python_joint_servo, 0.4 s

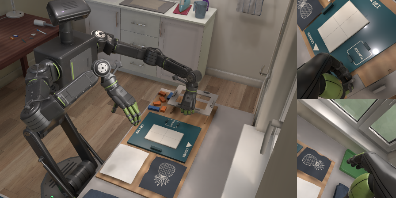R joints 94 51 -64 113 -109 97 -124, 485 -207 373, 0 0 -100, 100 0 0, 96, tips 15 -12 123, 21 106 124, 4 106 125, -13 107 122, -28 104 102. L joints 68 35 -63 56 77 -87 -69, 570 309 96, -4 44 -90, -7 89 44, 5, tips 15 -37 124, 21 -59 125, 4 -56 125, -12 -52 122, -28 -54 109. Torso joints 458. Base. Camera 1011 -1075 1181, -36 73 -58, 88 47 5
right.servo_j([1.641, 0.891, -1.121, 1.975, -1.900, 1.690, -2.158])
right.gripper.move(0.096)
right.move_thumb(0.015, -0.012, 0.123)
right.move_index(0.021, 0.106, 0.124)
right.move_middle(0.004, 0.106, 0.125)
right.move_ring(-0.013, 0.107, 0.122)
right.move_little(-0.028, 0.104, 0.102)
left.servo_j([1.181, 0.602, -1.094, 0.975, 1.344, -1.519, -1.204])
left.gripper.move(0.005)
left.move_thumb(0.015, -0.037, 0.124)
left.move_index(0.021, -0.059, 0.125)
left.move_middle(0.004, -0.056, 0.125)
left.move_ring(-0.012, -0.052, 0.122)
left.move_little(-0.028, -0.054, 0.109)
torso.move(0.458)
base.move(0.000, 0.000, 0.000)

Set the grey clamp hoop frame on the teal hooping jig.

right.servo_j([1.641, 0.892, -1.121, 1.976, -1.900, 1.690, -2.158])
left.servo_j([1.179, 0.615, -1.072, 0.998, 1.341, -1.516, -1.077])
left.gripper.move(0.000)
left.move_thumb(0.017, -0.059, 0.115)
left.move_index(0.020, -0.045, 0.120)
left.move_middle(0.005, -0.049, 0.122)
